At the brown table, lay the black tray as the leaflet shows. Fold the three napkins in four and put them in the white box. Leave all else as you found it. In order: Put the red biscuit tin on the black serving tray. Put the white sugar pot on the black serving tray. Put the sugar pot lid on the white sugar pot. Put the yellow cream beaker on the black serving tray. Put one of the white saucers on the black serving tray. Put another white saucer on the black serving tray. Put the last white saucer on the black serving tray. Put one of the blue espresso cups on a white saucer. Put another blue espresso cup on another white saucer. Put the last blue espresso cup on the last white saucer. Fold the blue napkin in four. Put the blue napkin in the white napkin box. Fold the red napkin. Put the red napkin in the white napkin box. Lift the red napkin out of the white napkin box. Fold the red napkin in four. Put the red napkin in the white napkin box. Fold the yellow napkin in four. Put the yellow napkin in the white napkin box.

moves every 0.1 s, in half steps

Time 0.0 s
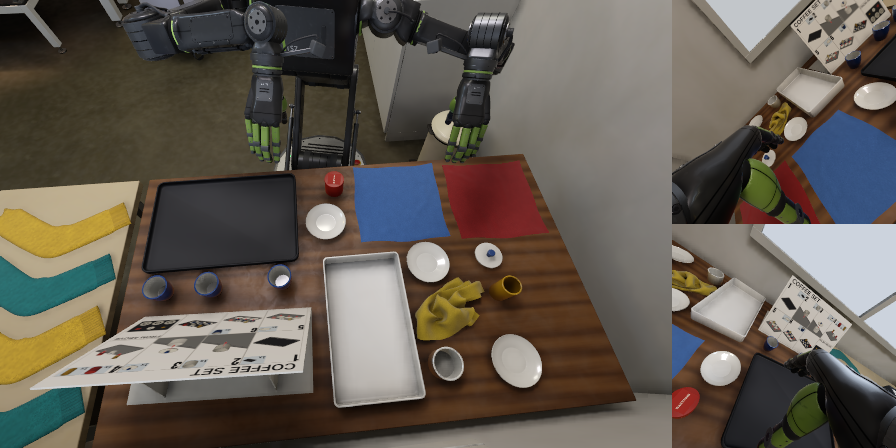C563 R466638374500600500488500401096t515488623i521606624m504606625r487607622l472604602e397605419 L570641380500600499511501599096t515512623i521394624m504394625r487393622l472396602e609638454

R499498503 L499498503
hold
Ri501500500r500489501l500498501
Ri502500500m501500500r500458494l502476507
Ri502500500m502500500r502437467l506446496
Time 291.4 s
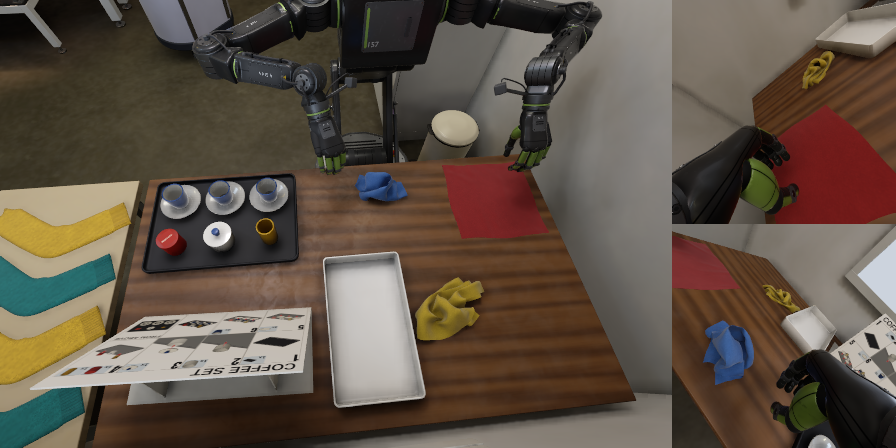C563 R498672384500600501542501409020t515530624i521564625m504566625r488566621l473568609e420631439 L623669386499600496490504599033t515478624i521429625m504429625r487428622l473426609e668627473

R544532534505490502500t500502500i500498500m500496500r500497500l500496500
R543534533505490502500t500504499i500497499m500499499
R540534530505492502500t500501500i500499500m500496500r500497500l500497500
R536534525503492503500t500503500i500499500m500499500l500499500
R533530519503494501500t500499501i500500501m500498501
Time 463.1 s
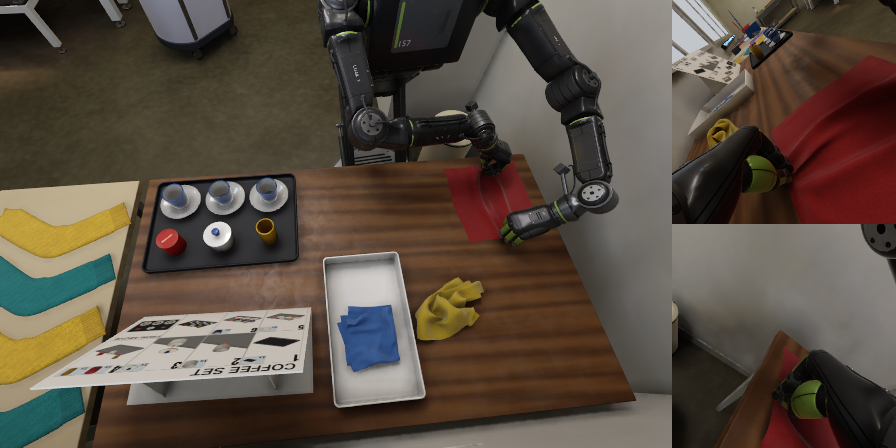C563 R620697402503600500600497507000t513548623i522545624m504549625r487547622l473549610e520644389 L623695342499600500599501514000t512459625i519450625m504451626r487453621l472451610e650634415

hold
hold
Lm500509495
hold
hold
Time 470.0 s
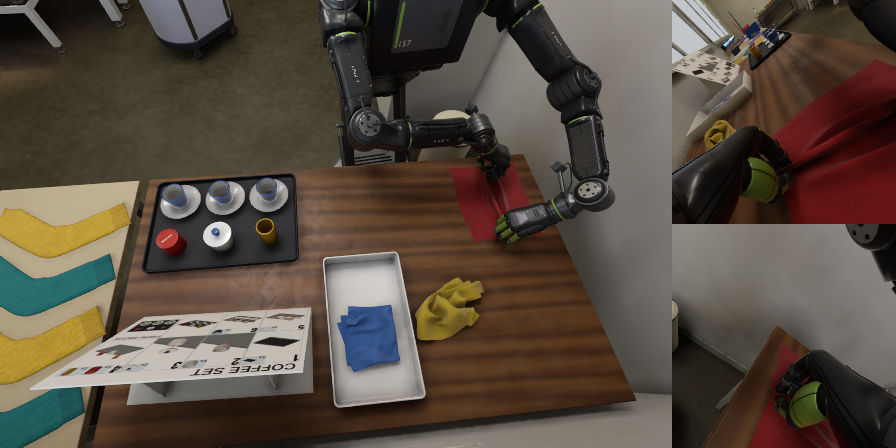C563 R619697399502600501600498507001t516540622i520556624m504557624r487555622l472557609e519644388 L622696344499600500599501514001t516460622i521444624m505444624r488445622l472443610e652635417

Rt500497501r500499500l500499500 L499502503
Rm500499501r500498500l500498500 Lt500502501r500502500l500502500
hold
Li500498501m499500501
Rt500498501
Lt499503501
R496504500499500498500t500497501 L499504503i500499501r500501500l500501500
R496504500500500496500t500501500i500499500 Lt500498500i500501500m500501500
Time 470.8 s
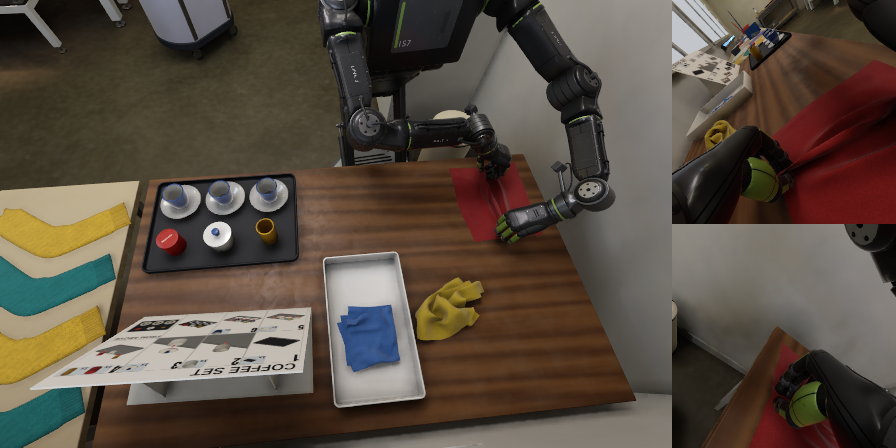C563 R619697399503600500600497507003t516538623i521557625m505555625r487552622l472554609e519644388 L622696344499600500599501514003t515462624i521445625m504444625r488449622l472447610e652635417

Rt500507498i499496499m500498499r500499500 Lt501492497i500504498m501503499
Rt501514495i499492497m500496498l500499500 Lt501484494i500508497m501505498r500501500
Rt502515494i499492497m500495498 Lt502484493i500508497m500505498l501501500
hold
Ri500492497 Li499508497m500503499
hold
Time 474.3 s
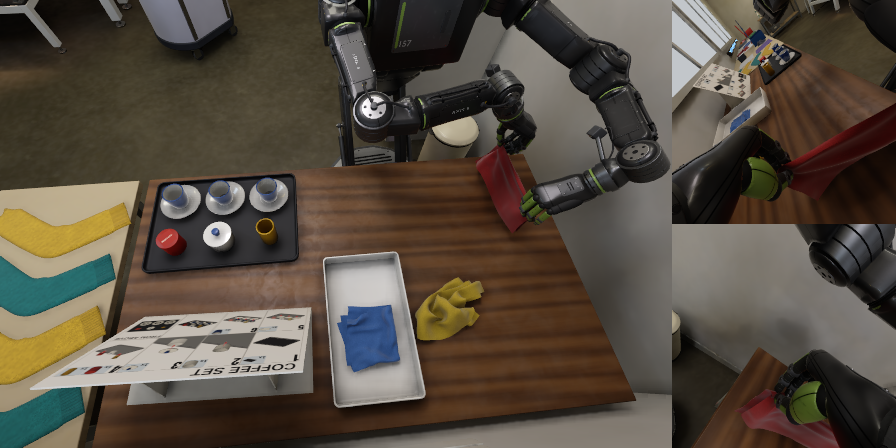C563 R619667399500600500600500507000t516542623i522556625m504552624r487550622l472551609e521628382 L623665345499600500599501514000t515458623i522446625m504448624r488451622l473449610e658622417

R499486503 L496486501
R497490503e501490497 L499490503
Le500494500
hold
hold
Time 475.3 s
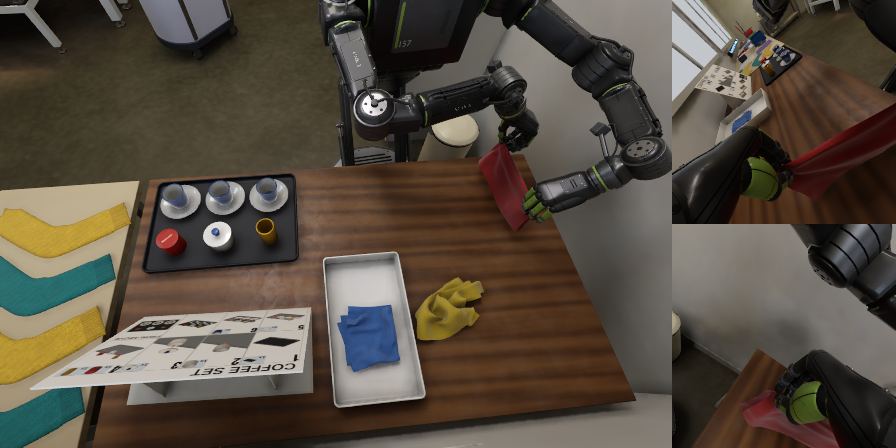C563 R618665399500600500600500507000t516542623i522556625m504552624r487550622l472551609e521626382 L623663345499600500599501514000t515458623i522446625m504448624r488451622l473449610e659620417

hold
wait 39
L496498501
R496500501
R494502500 L494500502
R492504501 L492504501
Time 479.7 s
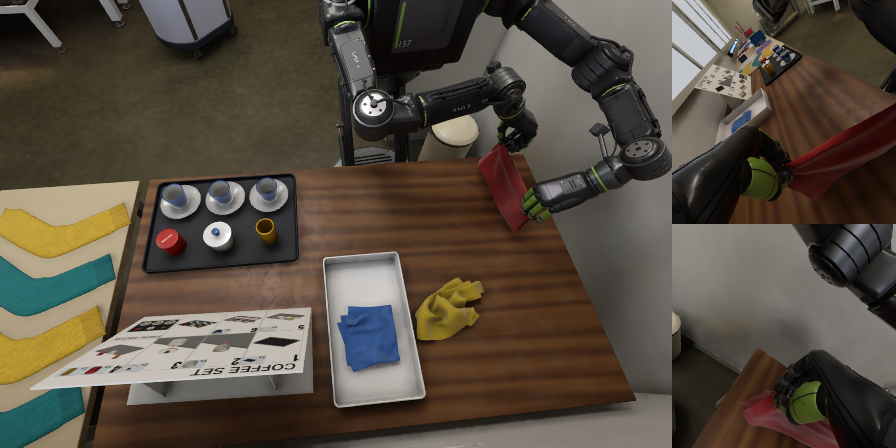C563 R618665398500600500600500507000t516542623i522556625m504552624r487550622l472551609e521626382 L622664345499600500599501514000t515458623i522446625m504448624r488451622l473449610e658621417

R490506502 L490506502
R487506501 L487506501
R483508500 L485508500499500498500
R479508502 L481508501
R477508501501500497500 L475506501
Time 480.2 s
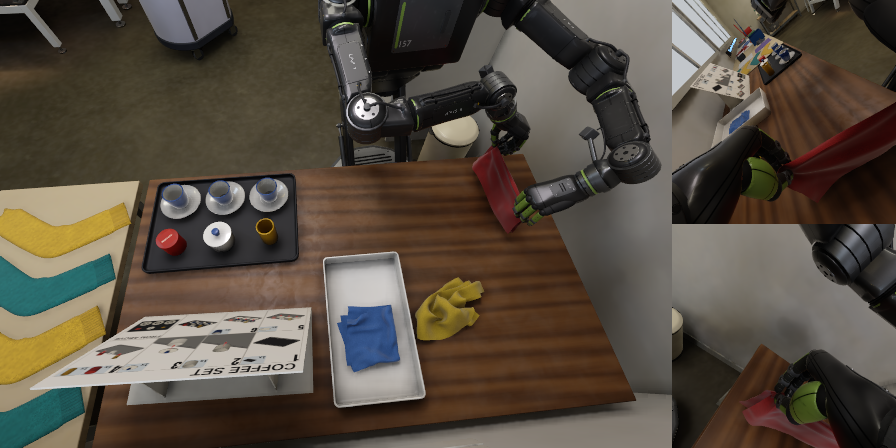C563 R614668398500600500600500507000t516542623i522556625m504552624r487550622l472551609e517628382 L618666344500600500599500513000t515458623i522446625m504448624r488451622l473449610e657622417

R472506500 L472506500499500498500
R467506498499500498500 L468506500
R465506499499500498500 L464506501501500497500
R463508499501500497500 L463506499
R461508500501500497500 L463506499499500498500
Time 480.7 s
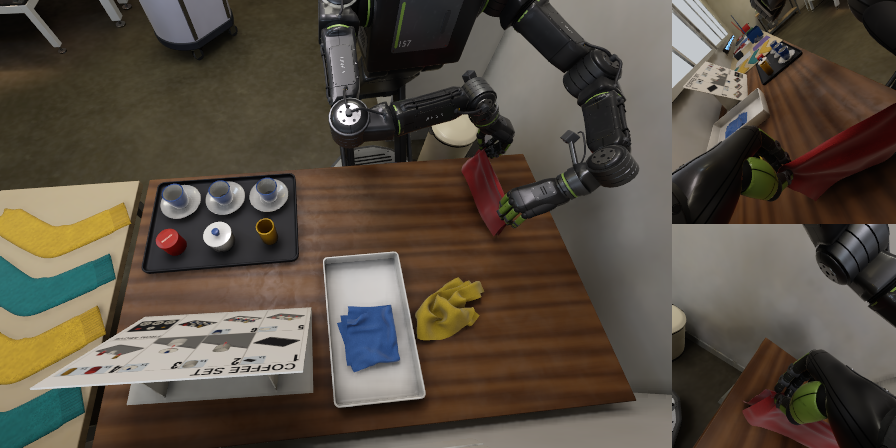C563 R605671398503600501600497507000t516542623i522556625m504552624r487550622l472551609e508631381 L610669344502600500599498513000t515458623i522446625m504448624r488451622l473449610e654623415

R461506500501500497500 L461506500499500498500
R463506499499500498500 L462506502e487494488
R463506499499500496500 L461506500499500498500e484496487
R463506499 L463504499499500496500
R463506498501500497500 L463506499
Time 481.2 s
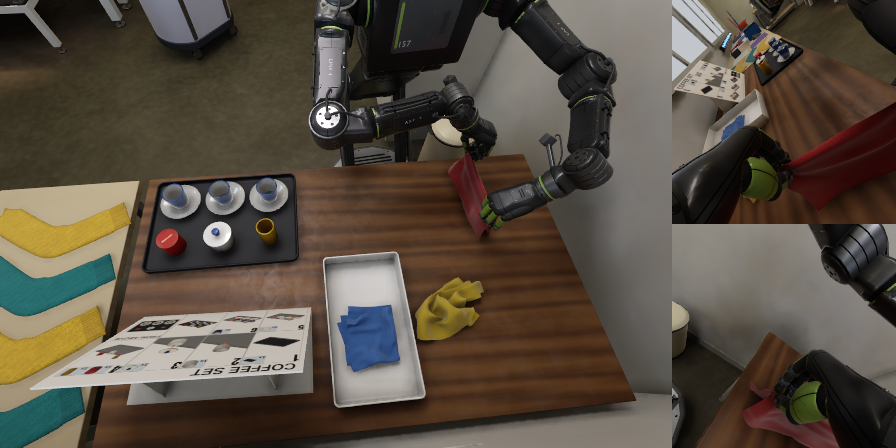C563 R595673397505600500600495507000t516542623i522556625m504552624r487550622l472551609e496633381 L600671343504600500599496514000t515458623i522446625m504448624r488451622l473449610e651624412

R463508499501500497500 L463506499501500497500
R461508500 L461506500
R461506500501500497500 L464506501499500498500
R463506499e455498507 L464506501499500498500
R463508499499500498500 L464506501501500497500
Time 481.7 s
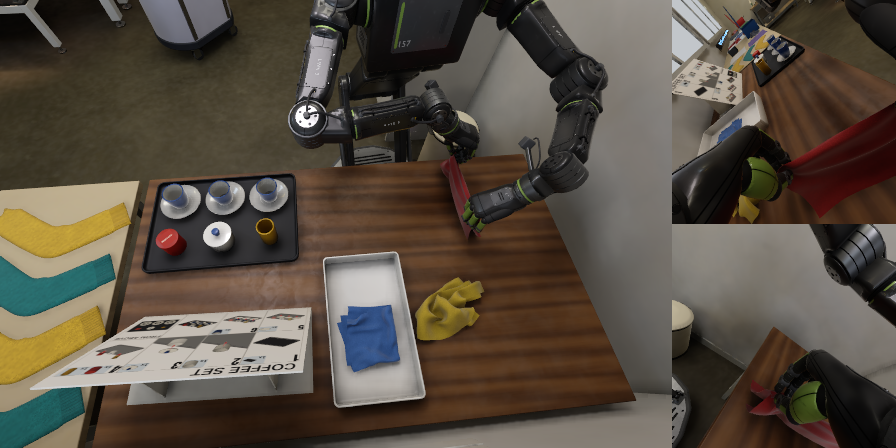C563 R585675396508600501600492506000t516542623i522556625m504552624r487550622l472551609e485635383 L590673343506600501599494513000t515457623i522446625m504448624r488451622l473449610e645625409

R465508499499500496500 L463506499
R463508499 L463506499499500498500
R465506499501500497500 L466508501499500496500
R468508500500500496500 L466508501
R468510500500500496500 L468510502500498496500
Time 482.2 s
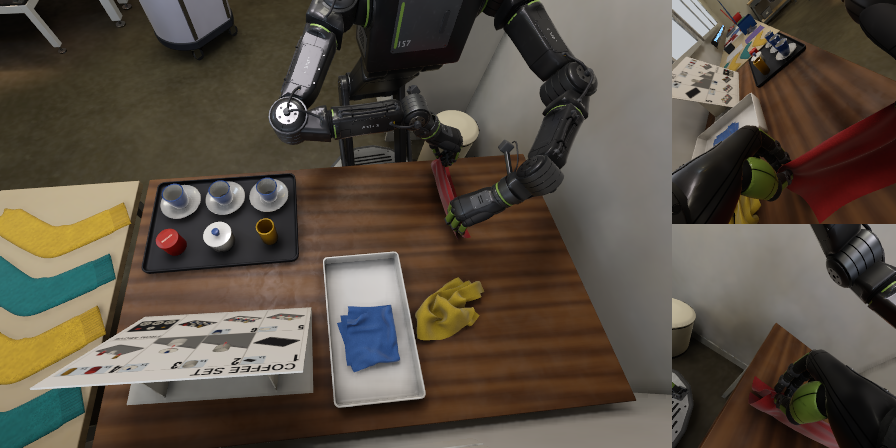C563 R576678396511599501599489506000t516542623i522556625m504552624r487550622l472551609e473636387 L580676342509600501599491513000t515457623i522446625m504448624r488451622l473449610e639625406

R470512499500500496500 L470510501500500496500
R472512500500500496500 L472510500500500496500
R472512500500500494500 L472512500500500496500
R472514500500500494500 L473514502500500496500
R474516500500500494500 L475514501500500496500
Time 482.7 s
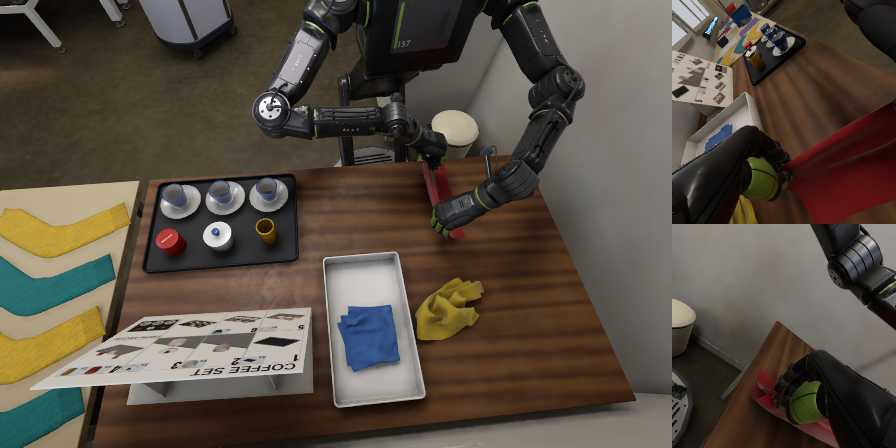C563 R569681395516599501598484506000t516542623i522556625m504552624r487550622l472551609e462637393 L573680342513599502598487513000t515457623i522446625m504448624r488451622l473449610e631626404

R477516501502500495500 L477514501499500496500e475498491
R477518501502500495500 L478516500499500496500
R478518500500500496500 L479516502500500496500
R481520501500500496500 L479518502500500496500
R483520500499500496500 L481518501
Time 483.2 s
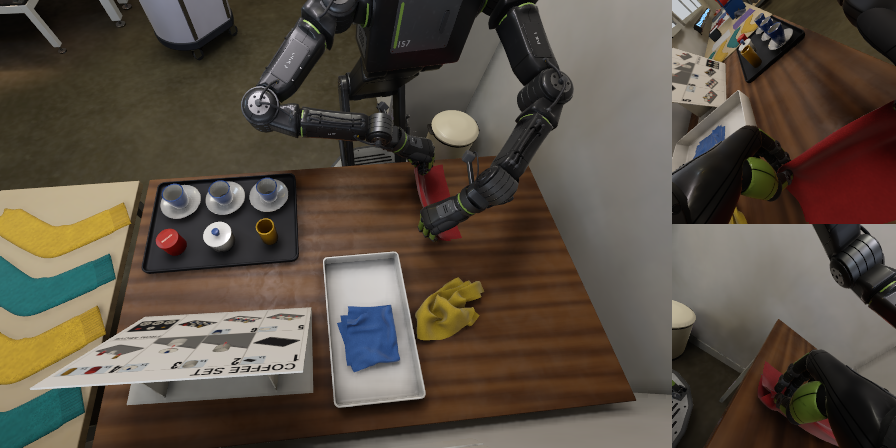C563 R562687395522598502597478506000t516543623i522556625m504552624r487550622l472551609e455638398 L566685341517598503598482513000t515457622i522446625m504448624r488451622l473449610e624627402

R481520501499500496500 L483520500499500498500
R483520500500500496500 L486520501500500496500
R483520500500500496500 L484518502500500496500
R483518500500500496500 L483516500
R485516500500500496500 L486516501499500498500
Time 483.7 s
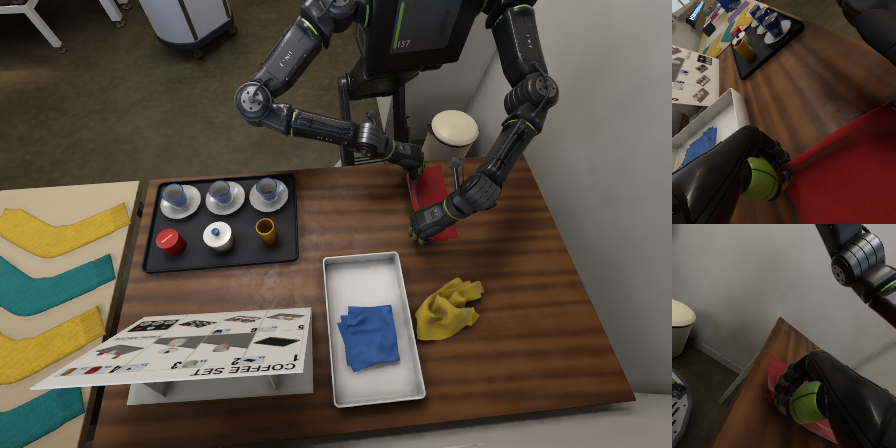C563 R557692395525597502596474506000t516543623i522556625m504552624r487550622l472551609e450639403 L562691341520598503597480513000t515457622i522446625m504448624r488451622l473449610e617629401

R490514502 L488512503
R493510503499500498500 L490508502499500498500
R494506502 L496506501499500498500
R498504501 L497502503
R501500502 L501500502
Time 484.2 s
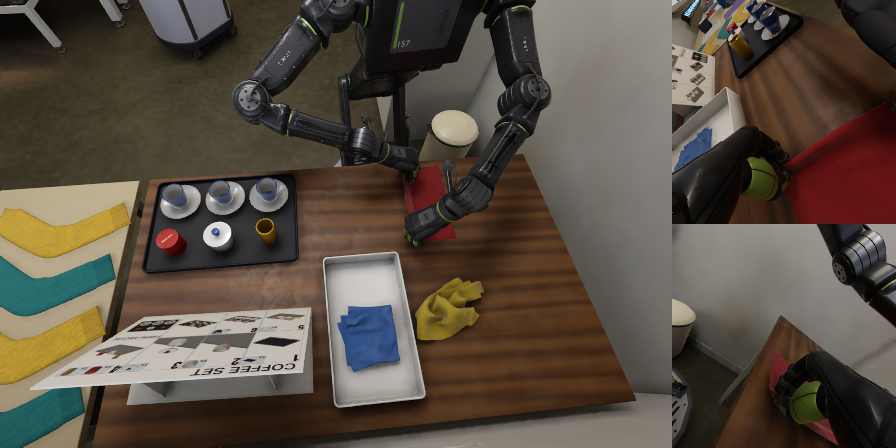C563 R555696394527596502596473506000t516543623i522556625m504552624r487550622l472551609e448639405 L559694341522598503597478513000t515457622i522446625m504448624r488451622l473449610e614630401

hold
hold
L501496502
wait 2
R503498503 L503498503
R505498502 L505496502
hold
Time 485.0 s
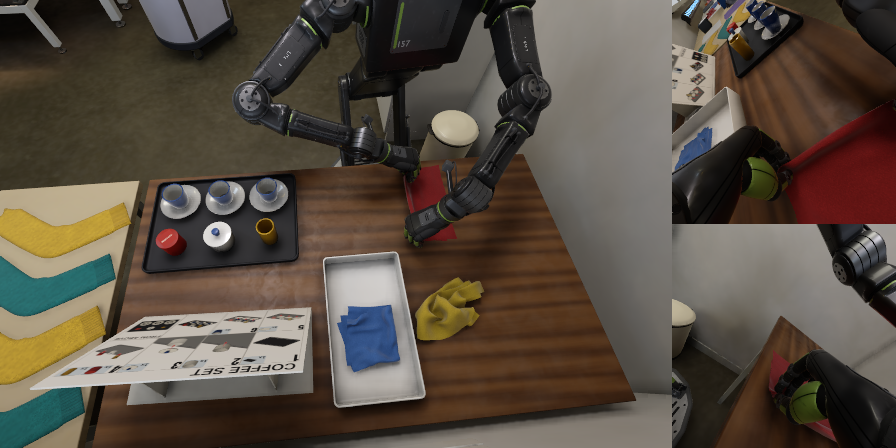C563 R555695395527596502596473506000t516543623i522556625m504552624r487550622l472551609e448639405 L560694341522598503597478513000t515457622i522446625m504448624r488451622l473449610e614630401

hold
L501498504
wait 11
Rt501514494
Rt500511495i499491497m500498499r500501500l500501500 L501498502t501488496i499508497m500502499r500499500l500499500
Rt500503499i499496499m500502501r500505500l500505500 Lt501497499i499502499m500498500r500495500l499495500
R499498503t499494501i499501500m500506501r500508500l501507500 L499498503t500506501i499497500m500494501r500492500l499490500
Rt499492502i499503500m500507501r500508500l500507500 Lt500508502i500496500m500494501r500492500l500493500
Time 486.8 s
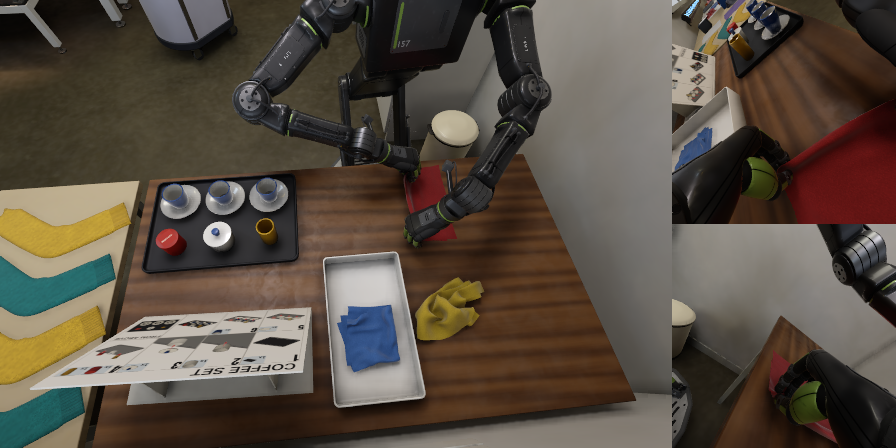C563 R555695395527596502596473506000t516541623i521556625m504554625r487554622l472556609e448639405 L559694341522598503597478513000t515458623i521445625m504445624r488446622l472444609e614630401

Rt499492502m500506501l500506500 Lt500509502i500495500m500495501r500494500l500495500
Ri500503501r500504500l500504500 L501496502r500496500l501497500
R501498502t500497500i500503500m500503500r500503500l500504500 Lt500503500i500497500m500497500r500497500l500496500
R499498503 Lr500498500
L501498502t500501500
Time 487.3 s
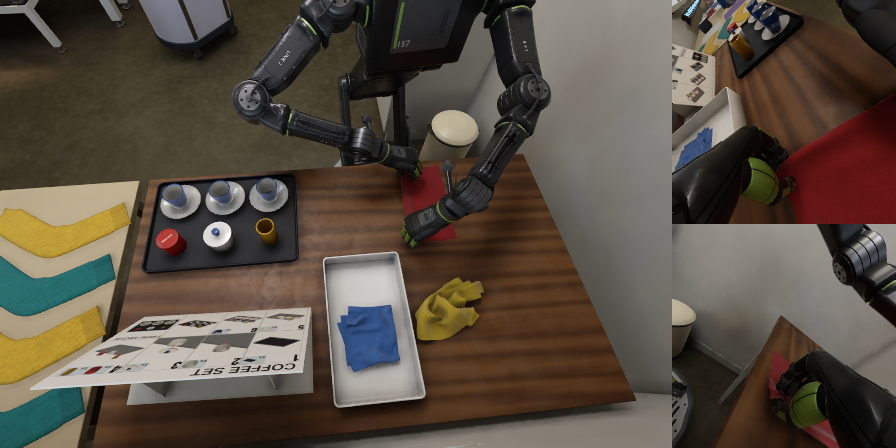C563 R555695395527596502596473506013t515533624i521561625m504561625r487561622l472563609e448639405 L559694341522598503597478513013t515467624i521439625m504439625r488439622l472437610e613630401

Rt500498500i500502500m500502500r500502500l500502500 Lt500503500i500498500m500498500r500497500l500498500
R501498502t500498500i500502500m500502500r500503500l500502500 L499498503
R499498503t500498500i500502500m500502500l500502500 L497496503i500498500m500498500l500498500
R496496501t500498500i500502500m500502500r500502500l500502500 L494494502t500501500r500499500l500498500
R492494501 L492492501t500501500
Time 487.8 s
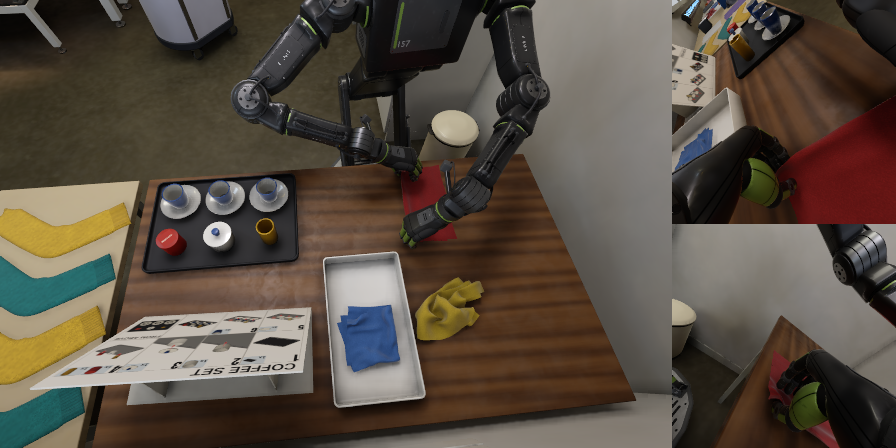C563 R554695395527596502596473506018t515530624i521564625m504564625r487564622l472566609e447638406 L558693341522598503597478513018t515470624i521437625m504436625r488436622l472434610e613630401

R489492500 L490492502
R487490501t500499500m500501500r500501500 L488490503t500501500i500499500m500499500r500499500
R488486503 L488488503
R489484500499502503500t500498500i500502500m500502500r500502500l500502500e490484502 L491484504501498502500t500502500i500498500m500498500r500498500l500498500
R489480500500506506500e491480499 L493480505500496504500
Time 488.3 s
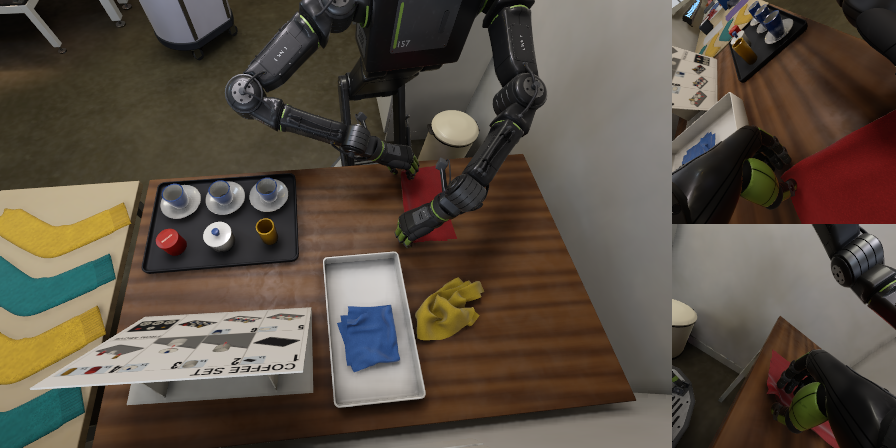C563 R550693394527596501596473506021t515529624i521565625m504565625r487566622l472567609e444635407 L555691340521598503597479514021t515471624i521435625m504435625r488434622l472433610e610629400

R492474501501508508500t500497500i500503500m500502500r500502500l500503500 L496476506498496507500t500503500i500497500m500498500r500498500l500497500
R494470500499510509500 L498474507499496509500m500498500r500498500
R493466498498512512500t500498500i500502500m500502500r500502500l500502500 L499472509497494510500t500502500i500498500m500498500r500498500l500498500
R494470500500510511500 L499472509497494510500t500502500i500498500m500498500r500498500e530488499
R496474501502508510500t500498500i500501500m500502500r500502500l500502500 L499474509498496507500r500498500l500498500e522490500
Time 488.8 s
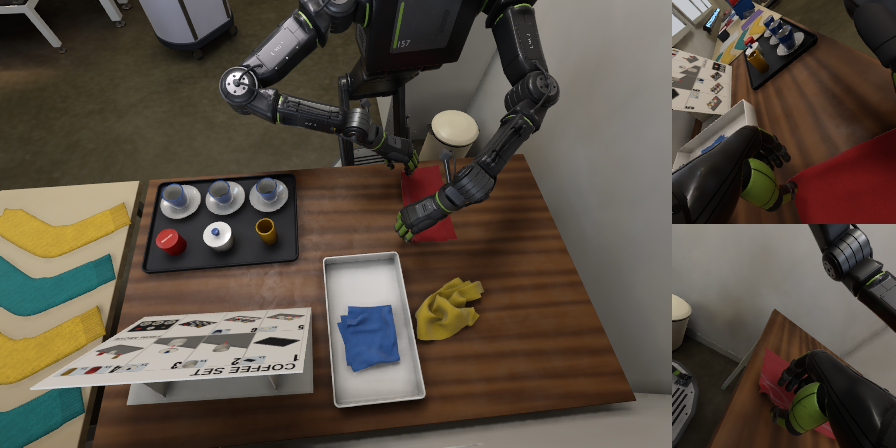C563 R548686393519598499598481497027t514526624i521568625m504568625r487569622l472571609e443631407 L553685342514599502597486518027t515474624i521432625m504432625r488432622l472429610e618627401

R496480501501506508500i500501500 L500482506500498504500
R498484501500504504500 L501488504500498504500
L501494504
L501496504
hold
